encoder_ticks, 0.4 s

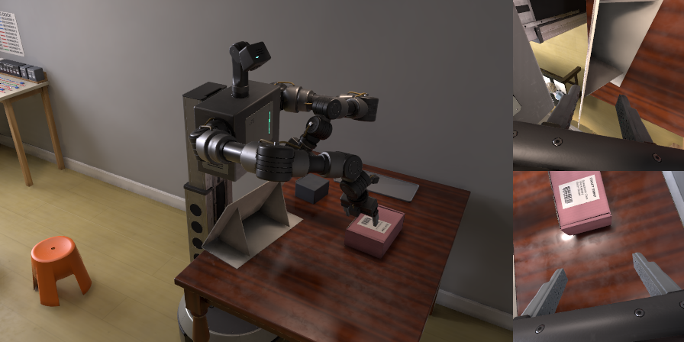R joints 107 27 -113 91 -46 23 -102, 597 -111 256, 5 47 -88, 99 -11 0, 90. L joints 91 8 -73 124 -71 25 118, 269 -43 311, -46 -33 -82, 89 -20 -42, 50. Torso joints 744. Base. Camera 921 -1431 1184, -42 76 -50, 87 49 1
3264,2359,757,3080,1525,2307,889,90,3086,2135,1220,3458,1242,2333,3396,50,744,0,0,2048

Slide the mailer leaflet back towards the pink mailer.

3264,2359,758,3080,1525,2306,890,90,3080,2082,1214,3427,1244,2359,3443,50,744,0,0,2048
